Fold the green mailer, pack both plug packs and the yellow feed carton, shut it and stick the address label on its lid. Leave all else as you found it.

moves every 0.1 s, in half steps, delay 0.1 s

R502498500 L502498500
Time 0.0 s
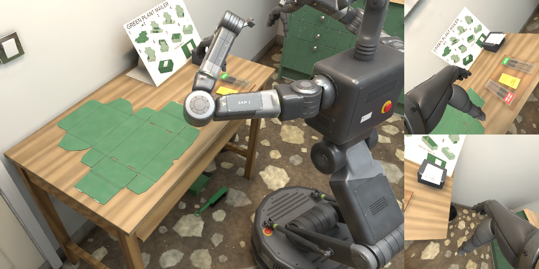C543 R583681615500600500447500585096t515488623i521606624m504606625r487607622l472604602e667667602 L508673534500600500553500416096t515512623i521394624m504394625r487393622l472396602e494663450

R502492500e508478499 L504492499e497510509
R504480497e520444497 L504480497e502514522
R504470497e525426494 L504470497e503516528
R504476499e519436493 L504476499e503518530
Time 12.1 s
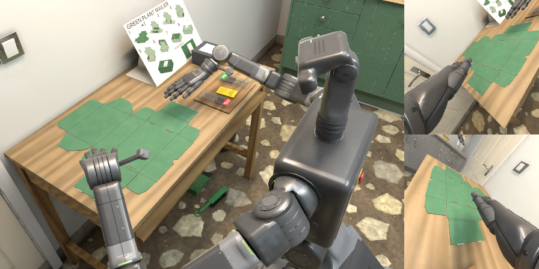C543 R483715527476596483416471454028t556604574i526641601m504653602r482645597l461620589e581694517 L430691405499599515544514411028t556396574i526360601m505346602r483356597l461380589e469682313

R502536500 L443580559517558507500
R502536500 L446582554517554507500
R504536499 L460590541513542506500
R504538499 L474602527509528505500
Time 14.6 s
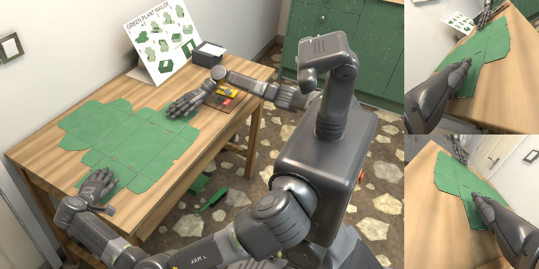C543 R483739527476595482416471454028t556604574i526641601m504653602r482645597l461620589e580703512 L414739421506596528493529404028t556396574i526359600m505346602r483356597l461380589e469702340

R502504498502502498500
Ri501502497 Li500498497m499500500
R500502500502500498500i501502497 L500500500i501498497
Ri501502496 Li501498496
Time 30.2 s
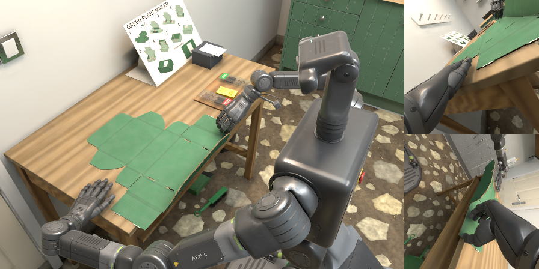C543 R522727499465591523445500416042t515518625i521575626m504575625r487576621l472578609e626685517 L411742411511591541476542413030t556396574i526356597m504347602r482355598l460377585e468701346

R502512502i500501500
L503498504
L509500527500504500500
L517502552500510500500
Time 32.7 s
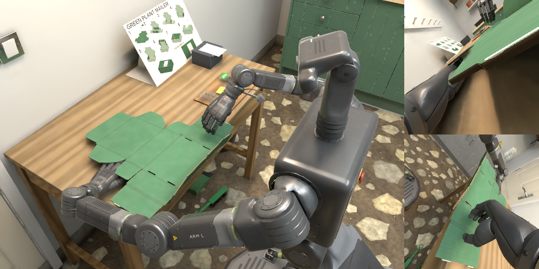C543 R508720491483598513439500421042t515518625i521575625m504575625r487576621l472578609e600696518 L421744438517591538465542416029t556396574i526357597m504347602r482355598l460377585e468699366

R418500415487516486500
R419504417488514488500
R419508421488514490500
R427516427490512492500
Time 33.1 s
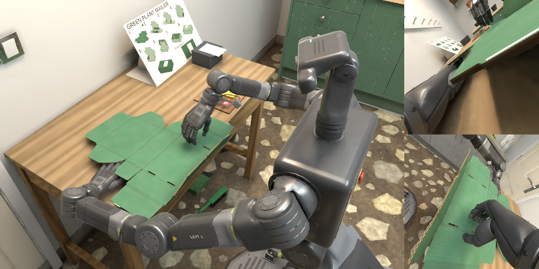C543 R491719475496600505431500428042t515518625i521575625m504575625r487576621l472578609e576700512 L421744438517591538465542416029t556396574i526357597m504347602r482355598l460377585e468699365

R446532444495510493500
R468546465499506496500
R487548484502504500500
R497542494
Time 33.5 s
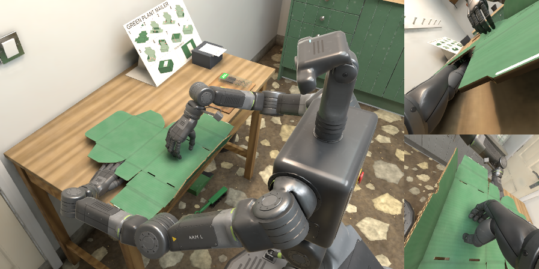C543 R479725463502600501426502433040t515518625i521574625m504573624r487576621l472578609e563702505 L421744438517591538465542416029t556396574i526357597m504347602r482355598l460377585e468699365

R504532501i500502501m500505502 Li501499499
Ri500504501m500506502
Rt500501500i500505501m500506502 Li501498498
Ri500506501m500506502 Li501497497
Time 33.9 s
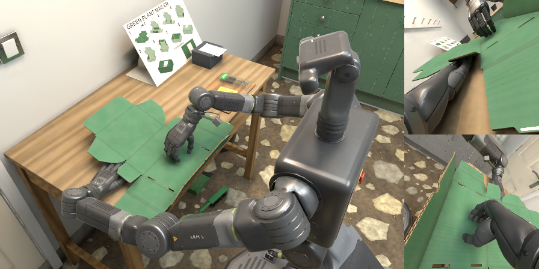C543 R478727462500600501425501433039t515518625i521572625m504572624r487576621l472578609e563704504 L422744438517591538465542416028t556396574i526358599m504347603r482355598l460377585e468699366

Rm500507502 Lm500499498
Ri499507501 L504484501502500500500i501497497
Rt499501500m500508503 L510470498504500499500i501497496
Ri499508502 L517458493506500499500t501499499
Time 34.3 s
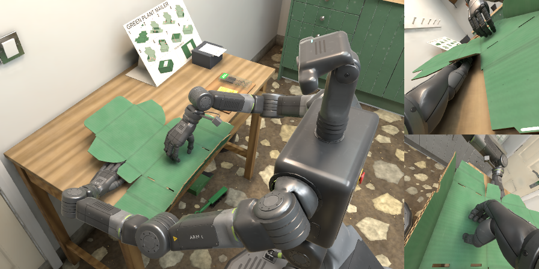C543 R478727463500600501425501433039t515518624i521572625m504573624r487576621l472578609e563704504 L422744438517591538464542416030t556397575i527356597m505348603r482355598l460377585e468699365

Rt499502500m500509503 L524452488i501499498m499498498e508524450
Ri500509502 L528456485t501498498m499498498
Ri500510501m500509502 L533462480
R504526501 L537470477t502500498i502495494m500501501
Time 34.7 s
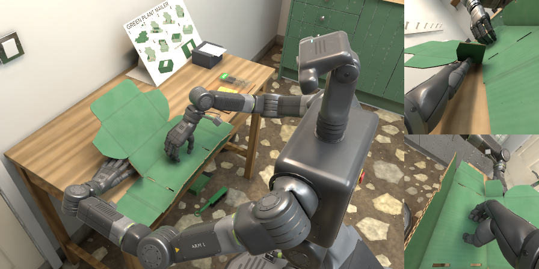C543 R478727463500600500426500433040t515519624i521572625m504574625r487576621l472578609e563704504 L425736436516590540465543417029t556397575i525360601m504346601r482355598l460377585e470704357

Ri500511501 L539478477i503495493
L538486485t500499499i504495493
L533494502500504498500i504495493
Ri500512501 L530500519500506500500t498499500i505495492
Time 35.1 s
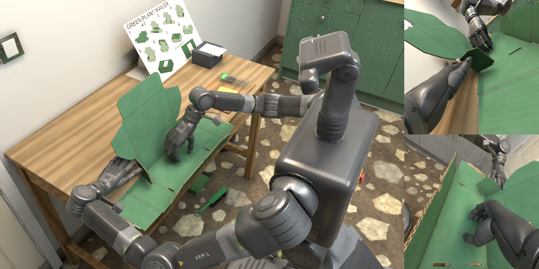C543 R478727463500600500425500433040t515519624i521573625m504575625r487576621l472578609e563704504 L432732432516590540465544417029t558396573i524359600m504347602r482355598l460377585e473708349

Rt499500500 L526504532500508500500i505495492
Rm500507502 L525506538500508500500t499500500i506496492
Ri500513501 L524504543498510502500i506496492
L522504543498510502500t496499500i506496491
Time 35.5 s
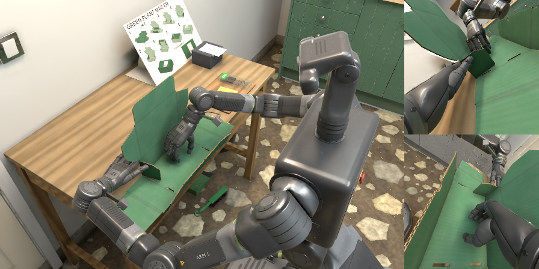C543 R478727463500600500425500433040t515519624i521573625m504575625r487576621l472578609e563704504 L436732436519589541463545419031t559397573i526356596m504347602r482355598l460377585e473709351

Ri500514501 L520504543498512502500t496498500i504496492
L516506534t497499501i502497492
Ri499514501 Lt496499501i501498495
Ri499514501 L503504506t495499501i500501499
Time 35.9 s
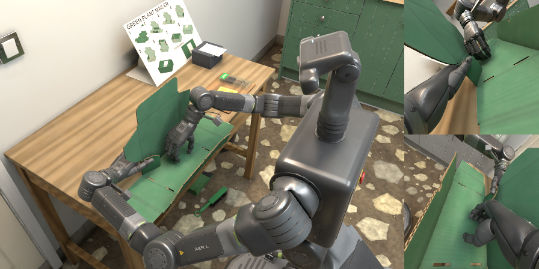C543 R478727463500600500425500433040t515519624i521574625m504576625r487576621l472578609e563704504 L440732444522589539457545421032t558396574i530351587m504347602r482355598l460377585e473708358

Rt499499500i500514501 Li499501501
Ri500515501 Li498501503
Rm500506502 Lt497499500i498501503
L500504502498500502500t497499500i498502504
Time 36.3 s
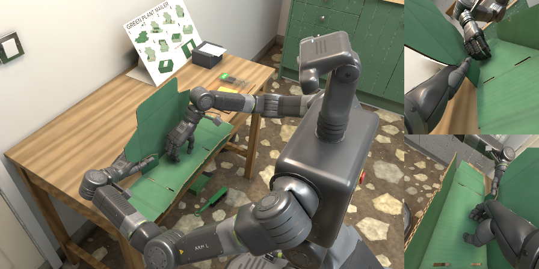C543 R478727463500600500425500433041t515519624i521574625m504576625r487576621l472578609e564704504 L441732445522589539457545422032t555396574i529352587m504347602r482355598l460377585e473708359

Li499502504
Rt499498500i500515501m499505502 L497504496i499502504
Ri500516501 L488502478498494502500t497499501
L478502455498488502500i499502503
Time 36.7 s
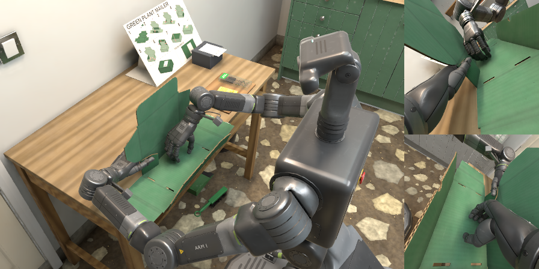C543 R478727463500600500425500433041t515519624i521574625m504576625r487576621l472578609e564704504 L441732445522589539457545422030t554396574i527354592m504347602r482355598l460377585e473708359

L467502439498486502500t498499500
L463502439498488500500i501501502
Rm500504502 L459504460500490500500i501502503
Rt499498501 L455510487t501500500
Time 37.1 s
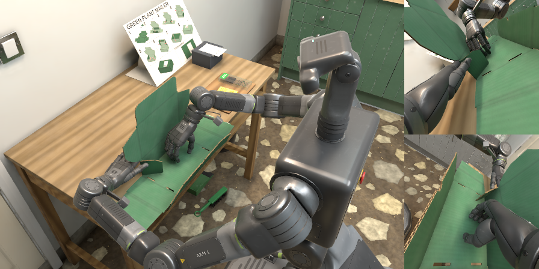C543 R479727463499600500426499433042t515519624i521575626m504576626r487576621l472578609e564704504 L435732435518590540463544418029t553395575i526356595m504347602r482355598l460377585e473709351

Ri501515500 L455518510i502502503
L456524516t499500500
Ri501511500 L457522499498498502500
Rt500502500i500507499m500502501 L457514473498496502500t502501500i502500500
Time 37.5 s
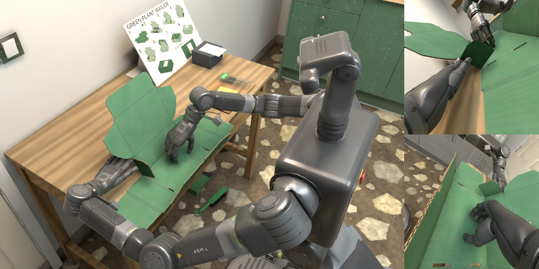C543 R478727463500600500425500433047t515518625i521585626m504575626r487576621l472578609e563704504 L427735435518590540465544417028t554395574i526358598m504347602r482355598l460377585e470705356

Rt501515497i499493499m500498499 L451502439496494503500
Rt502527493i499485499m500494498 L445494416496492503500i500499499
Rt504538488i499477498m500490498 L447482408494492501500i499499498
Rt502523491m500494498 L462472411492496499500
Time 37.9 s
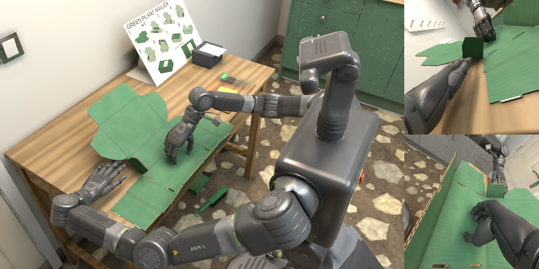C543 R478727462500600500426500433035t515529623i521586625m504572624r487576621l472578609e563704504 L417736425515591539468542415029t555396574i528358598m504347602r482355598l460377585e467700354

Rt498476506i501490501m500506502 L495448424487504494500
Ri501490500m500509502 L526426437482512491500e491478447
Ri501489501 L546414451480516489500
Rt499488502i500487500 L551418467482516487500
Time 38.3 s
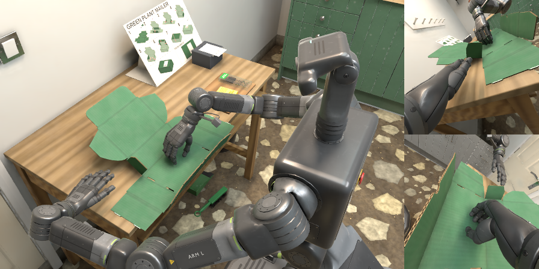C543 R477727462499600499425498433033t516529623i521583625m504573625r487576621l472578609e564704504 L415727408518593532468537413029t555396574i527357597m504347602r482355598l460377585e465696345

Rt499488501i500485499 L557432511487514484500
Rt500489501i500484498 L560446555495512481500
Rt500489501i500483498 L565454582499512480500
Rt500491501i500484498 L566456588499510480500
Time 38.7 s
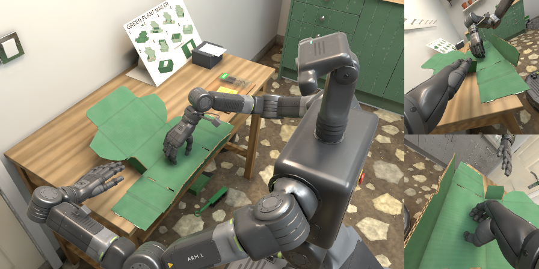C543 R477727461499600499425499434041t515521624i521580626m504575625r487576621l472578609e563704504 L426714408530593521462532413029t555396574i527357597m504347602r482355598l460377585e464694344

Rt500490501 L563472593501506482500
L557490598505500483500
Rt500490501 L554506600507494485500
Rt500489502i500504501m500499501 L552512601508492486500
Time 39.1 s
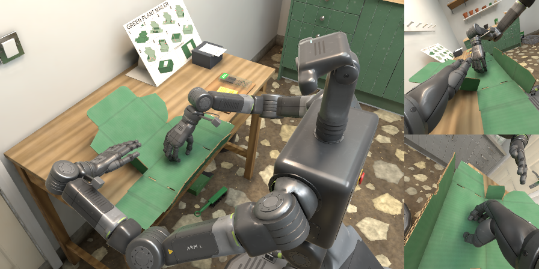C543 R477727462500600500425500433034t515521623i521565624m504576624r487576621l472578609e563704504 L438708426543588521463538415029t555396574i527357597m504347602r482355598l460377585e465696354

Rt500488501i500509501 L552514603508492486500e522526543
Ri500511501 L549512597508492488500e522522543
Rt500487501i500511501 L533508563507494493500e515516528
Ri500510501 L515504526
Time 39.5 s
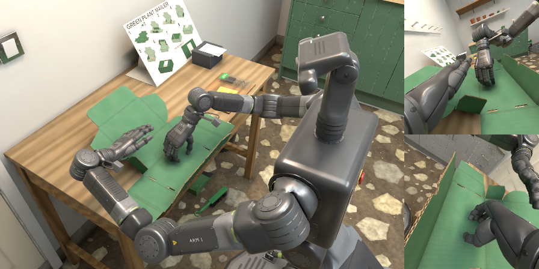C543 R478727462500600501426501433038t515519624i521569624m504576625r487576621l472578609e563704504 L448710446549583527471545416029t555396574i527357597m504347602r482355598l460377585e468701364

Ri500509501m500498501
Rt499491501m500497501
Rt499493501
Rt499495501i500506501 Lt504504498i498504505m500513512r502512511l501503504
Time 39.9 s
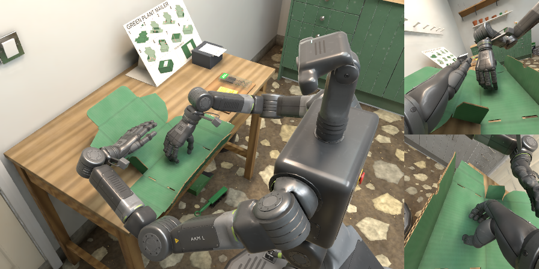C543 R478727462500600501426501433046t515514625i521575625m504577625r487576621l472578609e563704504 L450711450550582529473547416029t555396574i527357597m504347602r482355598l460377585e470702365

Rt500497500m500496501 Li497504505r503512511
Rt500499500i500504501 Lt506505498i497509509m499513511r503512511l501502503
Rt500501500i500503501 Lt515508497i499512510m499514509r501514509
Lt518510497i501512510m498515509r498514509
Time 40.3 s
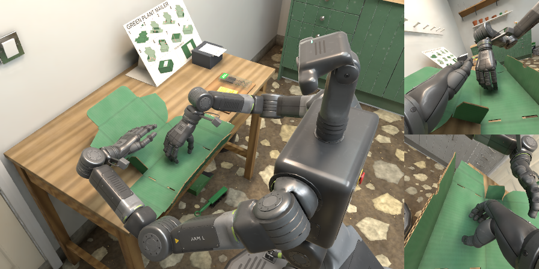C543 R478727462500600501426500433049t515512625i521577625m504577625r487576621l472578609e563704504 L450711450550582529473547416024t559400573i524362603m504360614r485367609l461380588e470702365

Rt500503500m500495501 Lt519512497i503513509m498515508r497515508
Rt500504500 Lt518513497i502513508m499516507r499515506
Rt500505500i500502501 Lt517514496i500514507m500516506r500515506
Rt500506499 Lt515514495i499512506m500516505r501515504
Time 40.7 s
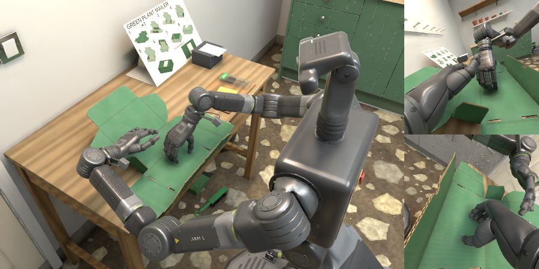C543 R478727462499600500426500433049t515513625i521577626m504577626r487576621l472578609e563704504 L450711450550582529473547416018t582413569i526379616m502380625r483387620l461380589e469702365

Rt500507499i500502500m500494500 Lt513514495i499511505m501516503r501516503
Rt500507500i500502500 Lt511513495i499511504m501516502r502516502
Rt500505500i500502500 Lt509513497i499512504m501516501r502516501
Rt500505500i500501500m500494499 Lt507511497i499512503m500516500r502515500
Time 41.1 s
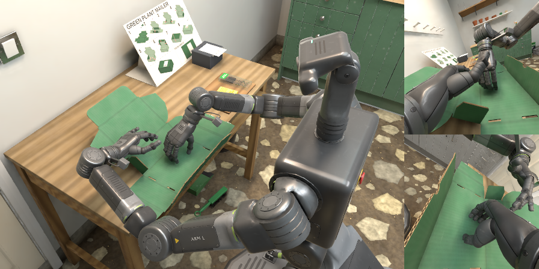C543 R478727462499600500426499433045t515517624i521576626m504576626r487576621l472578609e563704504 L450711450550582529473547416017t600430563i525395623m503401630r485407625l461380589e469702365

Rt500505499 Lt506511496i499511503m500516499r501515499
Rt500505499 Lt506511495i499512502m501516498r501515498
Ri500499500m500501500 L498500502t506512494i499512502m501515497r501511498
Ri500498500m500504500 L499500504t507512493i499512501m501514497r501507497
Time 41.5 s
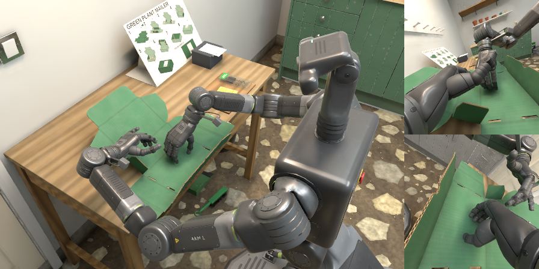C543 R478727462500600500426500433041t515518624i521578625m504571625r487576621l472578609e563704504 L450711450550582529473547416013t608445558i524410627m503422629r487428624l461380589e469702365

Rt501504500i500497500m500504500 Lt506512493i499512500m500512497
Ri500496500m500504500 Lt504508494i499512500r500501499
Lt502504496i499511499
Ri499495500 Lt501501497i499511499
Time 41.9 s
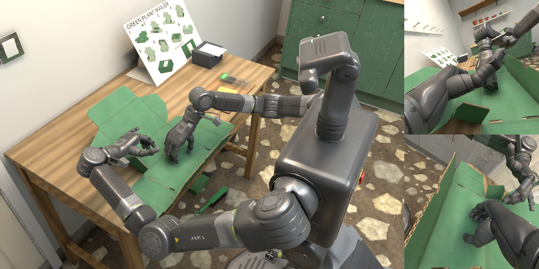C543 R478727462500600500425500433043t515519624i521578625m504574625r487576621l472578609e563704504 L450711450550582529473547416011t616459550i522426628m504438626r488435621l461380589e469702366

Ri499494500 L503504504t501503497i500506499
L509530519504498497500t501502498i500505500
Ri500493500m500501501 L518558531507498495500t500501499i500505499
Rm500500501 L523566525t499499499i499505499
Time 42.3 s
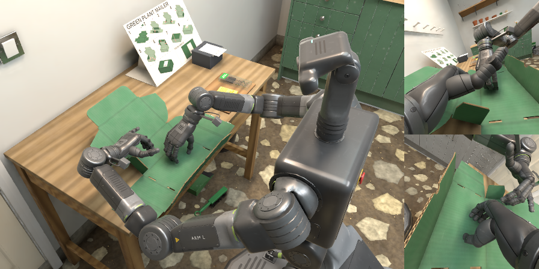C543 R478727462500600500426500433044t514518624i521578625m504576625r487576621l472578609e563704504 L450713451550581530473548416009t617462546i522436627m504439625r488434621l461380589e470703366

Ri500493500 L521554504i499505499
Rt501505500i500492500 L521534490498500502500t499498499
L522518484496500503500t500498499
Rt501506500i500492500 L525506481494502503500t500498499
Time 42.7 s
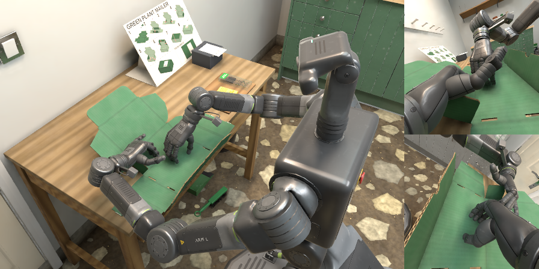C543 R478727462500600500426500433043t515518624i521577626m504575625r487576621l472578609e563704504 L454724453551580532474550417004t616460545i521442626m504439625r488434621l461380589e474708366

Ri500492500 L526502477492502503500
L528502477492502503500t500499499
Ri500491499 L530504476492502503500t500499499
Rm500500499 L530508476494502501500
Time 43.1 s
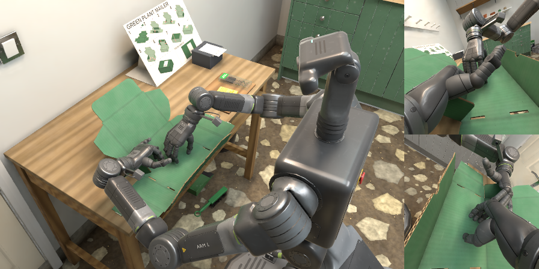C543 R478727462499600500425499433042t515519625i521577626m504575626r487576621l472578609e563704504 L459724449549583528472545415002t616458544i521443626m504439625r488434621l461380589e476711361

L530512476494502501500t500499499
L531518478494502499500t500500499
Ri499491498 L529524479494502499500t500500499
L529530479494502499500t500500499
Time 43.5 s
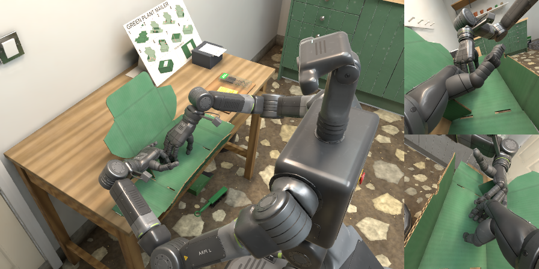C543 R478727462500600500425500433040t515520625i521576626m504575625r487576621l472578609e563704504 L465724445546585524469541414001t616457543i521443626m504439625r488434621l461380589e477714356

Rt501502499i500491498 L525534481493502497500t500499499
Rt502500500m500500501 L516530489t500499499
Rt502499500i500499500 Lt500499499
Rt502498501i500501501 L502522500t500499499
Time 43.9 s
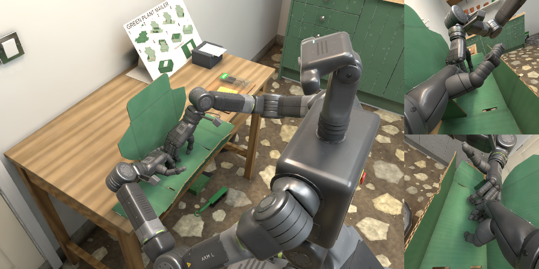C543 R478727462500600501425501433034t514522624i521568624m504576624r487576621l472578609e563704504 L469727441543588522467538414000t616457541i521443626m504439625r488434621l461380589e479716351

Rt502497501i500504501 Lt500500499
Rt503497501i500505501 Lt500500499
Rt503496501i500507502 L498520500
R505512505t503495501i501508502m500500502
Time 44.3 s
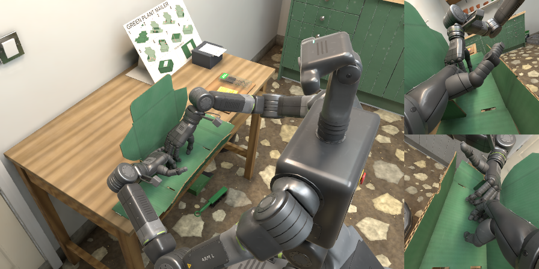C543 R478727462500600501425501433034t514522624i521568624m504575625r487576621l472578609e563704504 L470727441542588522467538414000t616456540i521443626m504439625r488434621l461380589e479716351

R507490505i501509502
R512456500498496498500t501496500i501510501
R519416495496492503500t499500500i500504500
R534396488493488507500t498501500i500499499m500500499
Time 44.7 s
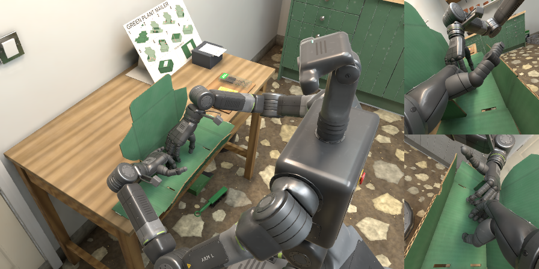C543 R480724462501600501426501433043t517517625i522576626m504576626r487576621l472578609e563703505 L469727441542588522467537414000t616456540i521443626m504439625r488434621l461380589e479716350

R553400481490484510500m500500499e519472527
R574424471486482513500
R589450460486482513500
R600476454486482511500
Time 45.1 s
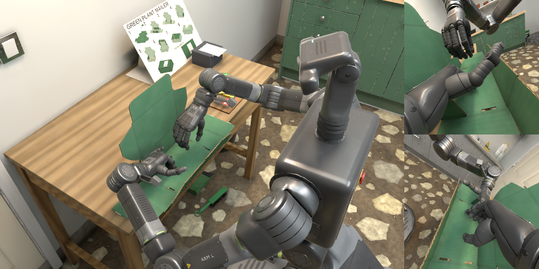C543 R489706458494600494433492426042t515518625i521575625m504575626r487576621l472578609e566698509 L469727441542588522467537413000t616456540i521443626m504439625r488434621l461380589e479716350

R603492450485482509500
R601514450485484509500
R593542453485492509500
R571566465489498506500
